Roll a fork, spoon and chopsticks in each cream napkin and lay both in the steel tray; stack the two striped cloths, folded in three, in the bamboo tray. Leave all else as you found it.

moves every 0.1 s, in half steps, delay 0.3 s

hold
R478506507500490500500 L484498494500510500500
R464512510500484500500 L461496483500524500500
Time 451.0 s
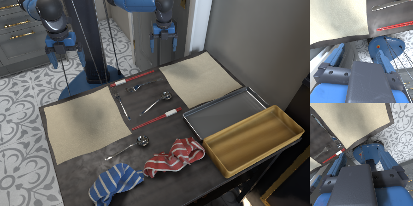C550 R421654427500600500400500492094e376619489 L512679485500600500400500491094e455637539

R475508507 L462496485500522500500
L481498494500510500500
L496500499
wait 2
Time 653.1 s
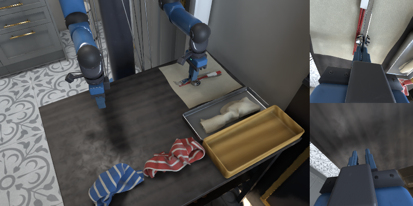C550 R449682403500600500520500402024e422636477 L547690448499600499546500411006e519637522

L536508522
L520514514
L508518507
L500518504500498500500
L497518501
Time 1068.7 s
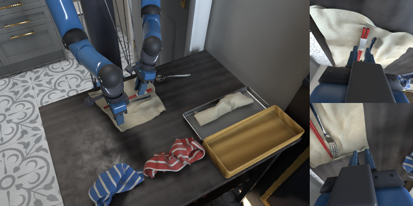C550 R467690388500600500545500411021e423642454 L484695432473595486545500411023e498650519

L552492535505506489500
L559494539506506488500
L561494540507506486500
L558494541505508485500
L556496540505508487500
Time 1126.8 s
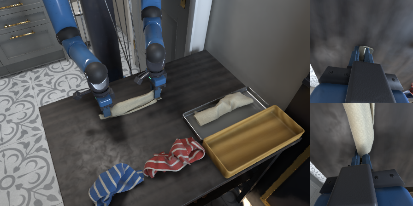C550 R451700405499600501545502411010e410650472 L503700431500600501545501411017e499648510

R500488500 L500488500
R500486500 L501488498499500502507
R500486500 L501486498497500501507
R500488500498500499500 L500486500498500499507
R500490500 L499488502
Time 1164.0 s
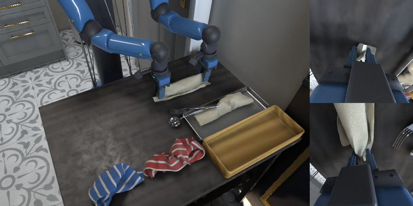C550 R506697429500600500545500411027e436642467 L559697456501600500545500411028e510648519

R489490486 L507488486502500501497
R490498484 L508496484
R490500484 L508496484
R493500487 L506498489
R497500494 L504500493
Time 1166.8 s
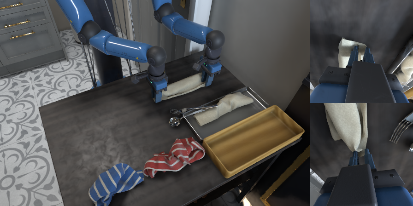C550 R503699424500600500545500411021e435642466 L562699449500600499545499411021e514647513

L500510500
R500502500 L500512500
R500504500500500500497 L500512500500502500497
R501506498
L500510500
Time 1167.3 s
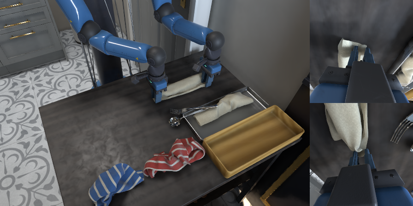C550 R503700425500600500545500411021e435642466 L562700449500600499546499411021e514646513

R501504498500500500497
L500510500500500500497
R500504500500500500497
R501506498 L500510500499500502497
R501506498
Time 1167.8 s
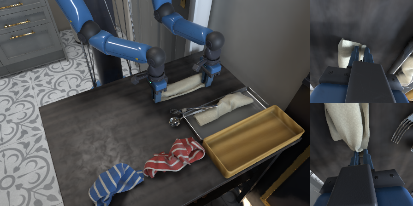C550 R503700425500600500545500411015e435642466 L562701449500600500545499411018e514646513

hold
L500512500500500500500
R501508498501500503497 L500512500500500500497
L500510500
R501506498499500502497 L500510500500500500497
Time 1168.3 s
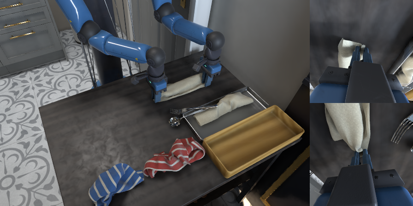C550 R503700425501600500546500411012e435642466 L562701449500600499545499411013e514646513

L500512500
R500506500500500500506 L500512500500500500503
hold
hold
L500510500
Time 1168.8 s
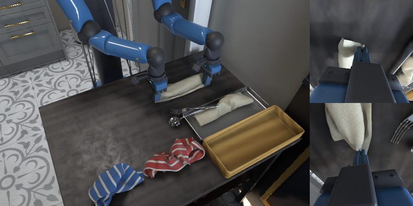C550 R503700425500600500546500411002e435642466 L562701449501600499545499411005e514646513

R500508500
hold
R500508500499500502497 L500512500499500502497
hold
hold
hold
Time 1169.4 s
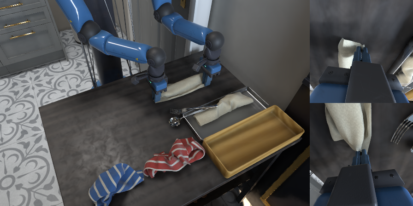C550 R503700425501600500546500411006e435642466 L562700449501600499545499411007e514646513

L500512500502500501500
hold
L499512502500500500507
hold
hold
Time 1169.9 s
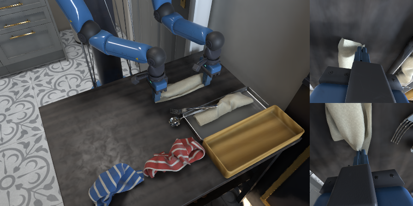C550 R503700425500600500546500411002e435642466 L562701449500600499545499411003e514646513

hold
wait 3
R499492502 L497496505
R497476505498500499500 L494480508497500501500
R497466505495500497500 L493468510
R496462507 L494462512496500498500
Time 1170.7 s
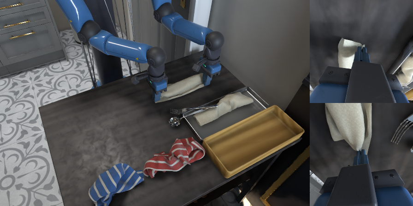C550 R503700425500600500546500411002e435642466 L562700449501600499545499411003e514646513

R498460508495502497500 L494462512496500498500
R496464507495502497500 L494464511496500498500
R495466509492500498500 L494464511495500497500
R496466507491500495500 L494466512491500495500
R494466508491500495500 L493466514489500494500
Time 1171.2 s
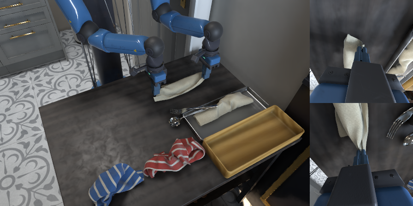C550 R503691426502600496545495411002e433643468 L560691452502600496545495411003e511648516

R493466510489500494500 L491466513489500494500
R494468511489500494500 L491466513489500494500
R494468508489500494500 L492468512489500494500
R495468506488500496500 L494468511489500494500
R497466505487500495500 L494466511489500494500
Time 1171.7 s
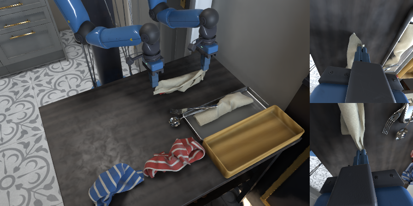C550 R501681429507599487544485412002e429645471 L558682455506599487545485412003e508649522

R499466502488500494500 L495466504489500494500
R498466499489500494500 L497468501489500494500
R500466496489500494500 L499466497488500494500
R502466492488500494500 L503466495487500495500
R502468492488500494500 L503466495487500495500
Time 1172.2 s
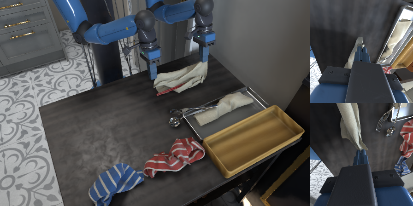C550 R500672430512596476543473414002e426647475 L556673458512597477544474414003e504650527

R501466494488500494500 L500466496488500494500
R502466492488500494500 L500466496488500494500
R503466490488500494500 L502466492488500494500
R504466488488500494500 L504466488488500494500
R506466485488500494500 L504468484488500494500
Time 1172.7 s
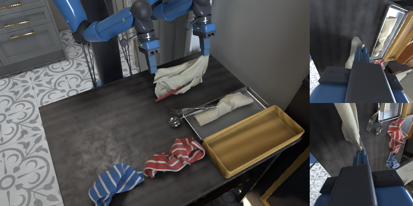C550 R501663428518592465541461418002e426647476 L557663456517592465542461418003e503651529

R506466483487500495500 L505468482488500494500
R505466482487500495500 L505466482488500494500
R505470482489500494500 L506468485489500494500
R506474485491500495500 L506472485491500495500
R503480490493500496500 L504480488493500496500
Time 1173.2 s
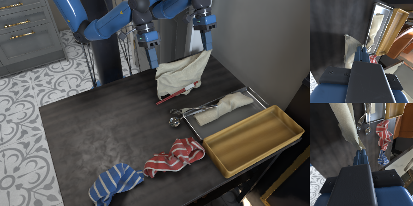C550 R502653424523586454539449423002e427647476 L558654453522586455539449423003e503651529

R500488496 L501490494
R501496498498500499500 L501496498498500499500
hold
L499500502
hold
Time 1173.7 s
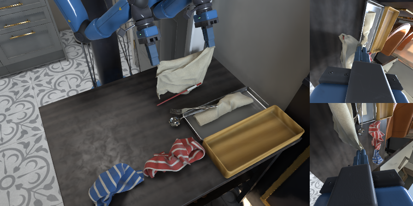C550 R503648421525582449537443426002e428646475 L559649450525583449537444426003e504650527

hold
hold
hold
hold
hold
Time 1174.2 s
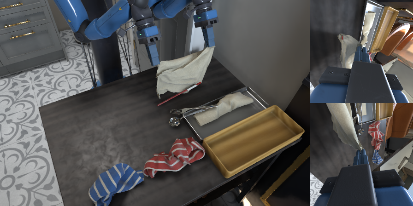C550 R503648421525582449537443427002e428646475 L559649450525582449537443427003e504650527

hold
hold
hold
hold
hold
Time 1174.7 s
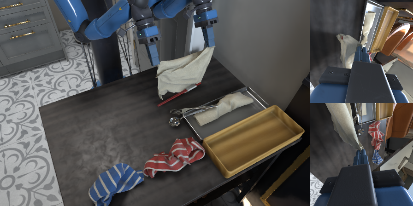C550 R503648421525582449537443427002e428646475 L559649450525582449537443427003e504650527

hold
hold
hold
R494482486495500497500 L496482487495500497500
R488466471489500494500 L491464470489500494500
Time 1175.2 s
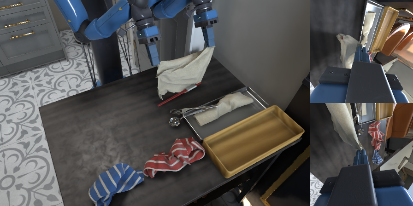C550 R503648421525582449537443427002e428646475 L559649450525582449537443427003e504650527

R486460466488498494500 L489456465488500494500
R489458465488498494500 L489456465486500493500
R491460466488500494500 L491458466488500494500
R493466465489500494500 L493464465489500494500
R498472461493500496500 L499474463493500496500
